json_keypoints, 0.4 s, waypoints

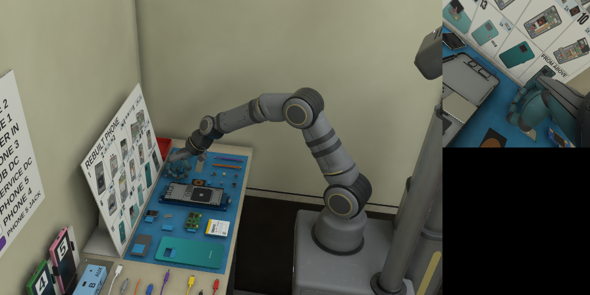R 562 -140 8, -1 13 -99, 100 -6 -2, 0, tips 14 28 90, 16 46 92, 5 36 60. Base. Camera 265 979 928, 12 -81 -57, -99 -16 3
{"arm": {"points": [563.3, -155.0, 126.6, 552.2, -139.3, 7.7, 572.6, -140.6, 7.4], "thumb": [14.4, 28.2, 90.2], "index": [15.5, 46.1, 91.6], "middle": [5.4, 36.5, 60.1]}, "base": [0.0, 0.0, 0.000]}

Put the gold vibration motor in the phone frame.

{"arm": {"points": [551.6, -135.0, 149.1, 540.8, -119.3, 30.2, 560.8, -120.6, 29.9], "thumb": [15.4, 31.7, 89.3], "index": [16.6, 43.1, 90.6], "middle": [5.3, 36.5, 58.0]}, "base": [0.0, 0.1, 0.001]}
